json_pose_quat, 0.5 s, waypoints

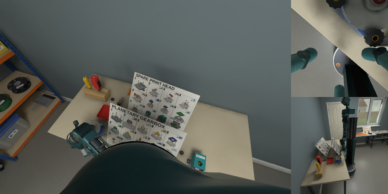R 365 261 96, 0 0 -100, -33 -94 0, 79, tips 0 -48 152, 42 24 152, -41 24 152. Base. Camera 99 -16 861, 55 -13 -82, -23 -97 0
{"arm": {"position": [0.365, 0.261, 0.096], "rotation": [0.000, 0.986, -0.168, 0.000], "gripper": 0.079, "thumb": [0.000, -0.048, 0.152], "index": [0.042, 0.024, 0.152], "middle": [-0.041, 0.024, 0.152]}, "base": [0.000, 0.000, 0.000]}

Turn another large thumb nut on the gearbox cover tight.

{"arm": {"position": [0.379, 0.283, 0.096], "gripper": 0.080, "middle": [-0.042, 0.024, 0.152]}, "base": [0.000, 0.000, -0.001]}
